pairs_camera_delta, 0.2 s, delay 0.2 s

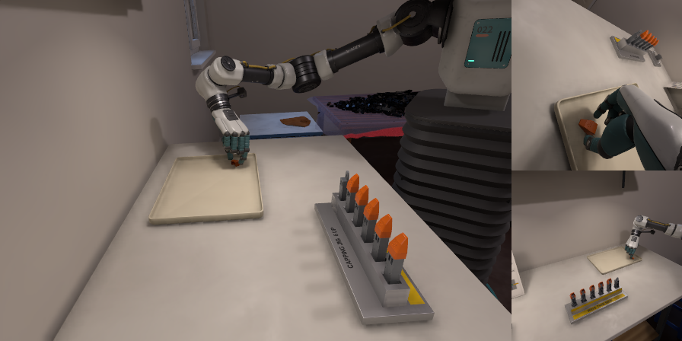R -57 -37 850, -6 93 35, 67 30 -68, 19, tips 15 23 125, 15 70 125, 6 44 74, -10 40 66, -22 39 59. Base. Camera 366, -4 -90 -44

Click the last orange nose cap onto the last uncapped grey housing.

position x=+1 y=+8 z=+3 rotation rx=+0.0 ry=+0.0 rz=+0.1 grip=-1 thumb thumb_x=+0 thumb_y=+0 thumb_z=+0 index index_x=+0 index_y=+0 index_z=+0 middle middle_x=+0 middle_y=+0 middle_z=+0 ring ring_x=+0 ring_y=+0 ring_z=-1 little little_x=+0 little_y=+0 little_z=+0 | base forward=+0 left=+0 turn_left=+0.0
